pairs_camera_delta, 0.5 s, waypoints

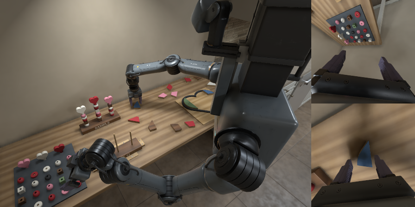R -151 -5 1355, 2 77 64, 94 -23 26, 62. L -310 254 647, -69 50 53, -1 73 -69, 94. Base. Camera 903, -1 -77 -64

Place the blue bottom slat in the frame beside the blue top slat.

R: position x=+2 y=+15 z=+11 rotation rx=+0.0 ry=+0.0 rz=-0.1 grip=-24 | L: position x=+0 y=+0 z=+0 | base forward=+0 left=+0 turn_left=+0.0
